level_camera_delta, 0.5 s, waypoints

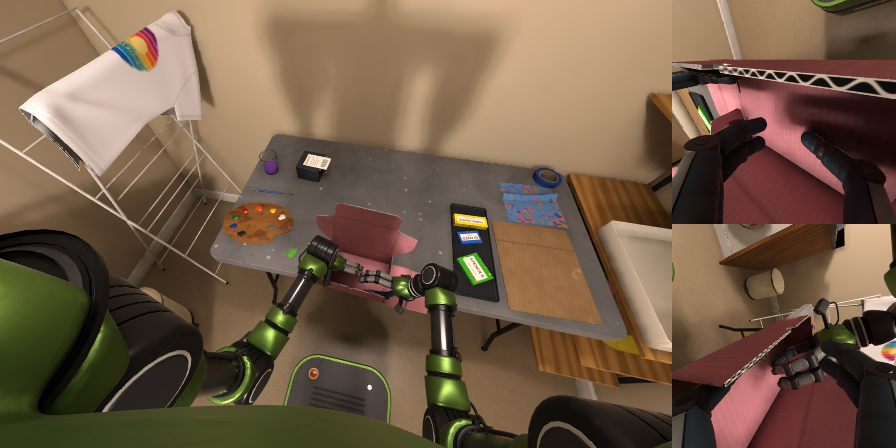R 108 811 299, -89 39 23, -36 -91 19, 79, tips 0 -48 145, 12 48 147, -12 47 147. L 60 856 367, 66 75 1, -70 61 37, 37, tips 0 27 145, 12 -27 146, -12 -28 146. Base. Camera 1650, 0 83 56, 100 0 0

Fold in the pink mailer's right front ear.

R554498520500500500499t500501501i500501500m500501500 L499512499499500500535t500534501i500500500m500500500 B500500500
